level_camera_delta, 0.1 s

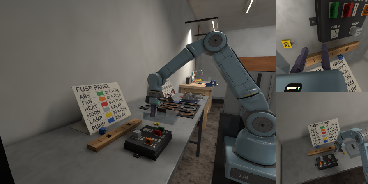R 80 232 690, -13 92 -37, -30 -39 -87, 39. Base. Camera 323, 0 16 99, 100 -2 0

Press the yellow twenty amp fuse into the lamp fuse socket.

R516506523514470506500 B500500500
